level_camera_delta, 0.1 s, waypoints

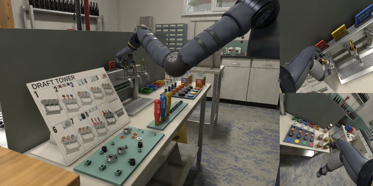R 632 7 1470, 0 100 0, -65 0 76, 96, tips 15 -12 123, 21 106 124, 4 106 125, -13 107 122, -28 104 102. L -77 175 1118, 1 100 6, 90 1 -44, 5, tips 18 -33 106, 18 -60 108, 7 -45 65, -10 -42 57, -22 -41 52. Base. Camera 1233, 0 26 97, 100 0 0

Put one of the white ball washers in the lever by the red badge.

R500500499 L499503500500500500495t500498499i501503498m500500500r501501501l500500500 B500500500
